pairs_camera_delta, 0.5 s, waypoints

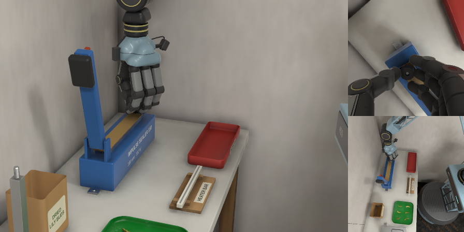R -97 -34 1410, -3 93 38, 62 31 -72, 24, tips 0 -22 175, 30 15 176, 0 26 178, -30 14 176. Base. Camera 1428, 3 -93 -37

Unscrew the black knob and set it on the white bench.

position x=+0 y=-1 z=-1 rotation rx=+0.6 ry=-23.0 rz=-9.4 grip=-15 thumb thumb_x=+0 thumb_y=+9 thumb_z=-3 index index_x=+0 index_y=+0 index_z=+0 middle middle_x=+0 middle_y=-12 middle_z=-3 ring ring_x=+0 ring_y=+1 ring_z=+0 | base forward=+0 left=+0 turn_left=+0.0
